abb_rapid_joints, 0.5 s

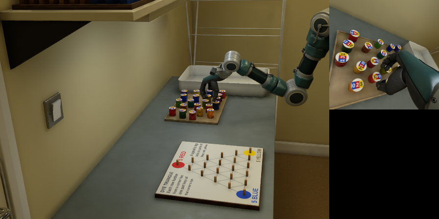R joints -5 17 51 112 -11 -92 39, 259 -596 83, -1 -5 -100, -2 -100 5, 39, tips 15 20 124, 24 74 125, 6 74 125, -10 40 66, -21 39 60. Torso joints 791. Base. Camera 1589 511 708, -64 -68 -37, -72 69 -4
MoveAbsJ [-5.3,17.5,51.5,112.4,-11.5,-92.3,39.4], vmax, fine, tool0;
g_MoveTo 38.7;
Set_thumb [15.1,20.1,124.0];
Set_index [23.6,73.9,125.5];
Set_middle [6.0,73.6,125.2];
Set_ring [-9.7,40.2,66.4];
Set_little [-20.9,39.3,59.8];
Set_torso [791.4];
Set_base [0.0,0.0,0.0];

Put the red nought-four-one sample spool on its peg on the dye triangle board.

MoveAbsJ [-4.7,17.5,51.3,111.9,-12.4,-92.7,40.2], vmax, fine, tool0;
g_MoveTo 38.6;
Set_thumb [15.2,20.1,124.0];
Set_middle [6.0,72.9,125.4];
Set_ring [-9.8,40.9,66.1];
Set_little [-20.6,39.3,59.9];
Set_base [0.1,0.1,0.0];
